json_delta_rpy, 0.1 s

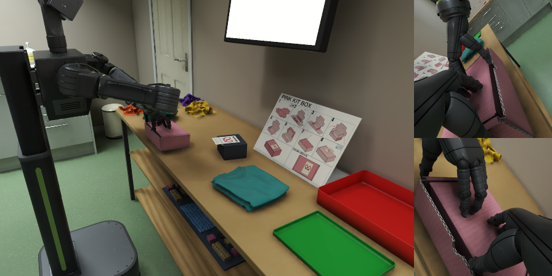R 422 -10 845, -8 -1 -100, 93 36 -7, 69, tips 12 21 106, 16 99 100, 2 105 97, -11 97 98, -23 84 88. L 429 97 839, 5 -22 -97, -18 96 -22, 81, tips 13 12 103, 19 -90 104, 5 -94 104, -10 -92 101, -24 -89 84. Base. Camera -45 -1290 1379, 46 79 -40, 86 -51 0

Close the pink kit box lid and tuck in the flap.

{"right": {"position": {"x": 0.0, "y": 0.1, "z": -1.4}, "rotation": {"roll": 0.7, "pitch": -1.8, "yaw": 0.1}, "grip": 0.99}, "left": {"position": {"x": 0.0, "y": 0.2, "z": 1.0}, "grip": 0.94}}
